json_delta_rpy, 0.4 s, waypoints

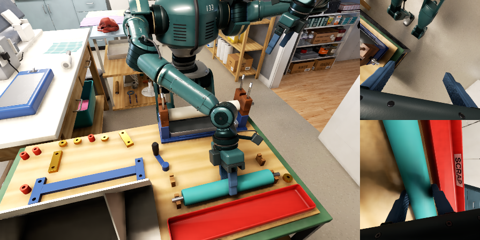R 683 -62 42, 46 0 -89, 89 0 46, 43. L 318 263 277, -23 -12 -97, -45 89 0, 94. Base. Camera 934 -265 548, -73 18 -66, 25 97 -1

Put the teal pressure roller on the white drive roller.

{"right": {"position": {"x": -11.5, "y": 3.1, "z": 39.8}, "rotation": {"roll": 0.4, "pitch": 1.9, "yaw": 0.0}, "grip": 0.31}}
